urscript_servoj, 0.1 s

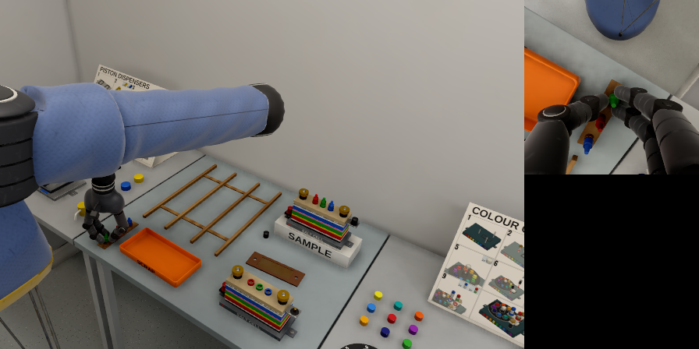R joints 78 9 -113 113 -67 -20 76, 472 110 32, -3 6 -100, -43 90 7, 5, tips 0 -16 177, 15 13 178, -15 10 178. Torso joints 905. Base. Camera -131 -750 948, 72 41 -56, 54 -84 7
servoj([1.3554, 0.1657, -1.9758, 1.9797, -1.1736, -0.3515, 1.3204])
rq_move(247)
set_thumb([0.000, -0.016, 0.177])
set_index([0.015, 0.013, 0.178])
set_middle([-0.015, 0.010, 0.178])
set_torso([0.905])
set_base([0.000, 0.000, 0.0000])

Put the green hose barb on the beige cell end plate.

rq_move(255)
set_thumb([0.000, -0.010, 0.175])
set_index([0.015, 0.009, 0.177])
set_base([0.000, 0.000, -0.0005])
